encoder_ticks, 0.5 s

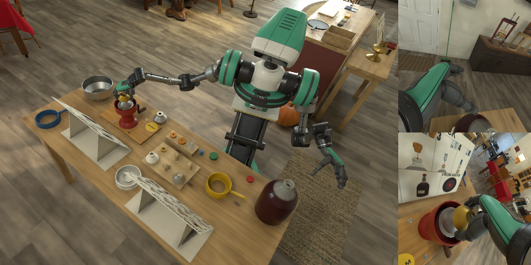R joints -4 47 50 92 10 -93 28, 266 -747 214, -16 -8 -98, 25 -97 4, 60, tips 15 7 125, 24 84 125, 6 80 125, -10 41 62, -21 40 56. L joints 19 13 8 135 -14 -95 85, 498 353 341, 79 -14 -59, -17 -99 0, 96, tips 15 12 123, 21 -106 124, 4 -106 125, -13 -107 122, -28 -104 102. Torso joints 300. Base. Camera 1197 -58 1182, -65 -15 -74, -32 94 9
2006,2586,2619,3100,2158,992,2370,60,15,7,125,24,84,125,6,80,125,-10,41,62,-21,40,56,2260,2199,2141,3586,1893,971,3019,96,15,12,123,21,-106,124,4,-106,125,-13,-107,122,-28,-104,102,300,0,0,2048

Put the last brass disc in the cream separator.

2021,2580,2636,3080,2186,995,2358,56,15,10,125,24,81,125,6,80,125,-10,41,62,-21,40,56,2260,2198,2141,3586,1893,972,3019,96,15,12,123,21,-106,124,4,-106,125,-13,-107,122,-28,-104,102,300,0,0,2048
